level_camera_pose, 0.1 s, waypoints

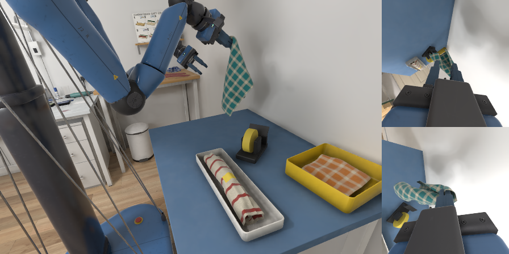R 131 34 764, 67 57 47, 49 -82 31, 2. L 39 140 940, 66 54 -53, 70 -70 16, 30. Base. Camera 397, -4 42 91, 100 10 0
R533508441567557547549418531002 L510535485566554447570430516030 B500500500

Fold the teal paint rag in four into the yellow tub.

R533508441568557545548418532000 L509535485566553447570431517030
